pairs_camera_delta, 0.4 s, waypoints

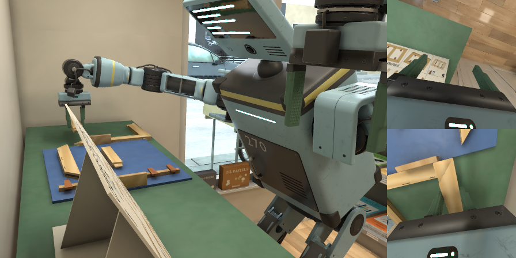R -449 -20 1246, -3 97 24, -89 9 -45, 38. L 167 -2 399, -4 97 25, 49 24 -84, 110. Base. Camera 388, 4 -97 -25

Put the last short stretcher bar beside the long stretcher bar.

R: position x=-22 y=+19 z=+45 rotation rx=+0.4 ry=-0.1 rz=+0.4 grip=-10 | L: position x=+0 y=+0 z=+0
